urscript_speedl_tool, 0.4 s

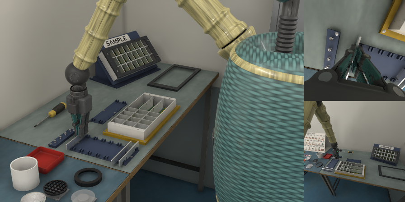R -253 748 1341, 1 100 0, 91 -1 -41, 3. Base. Camera 790, 1 42 91, 100 -2 0

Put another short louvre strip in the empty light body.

speedl(in_tool([0.087, 0.047, -0.124, 0.02, -0.01, 0.48]), a=5)
rq_move(255)
set_base([0.000, 0.000, 0.000])
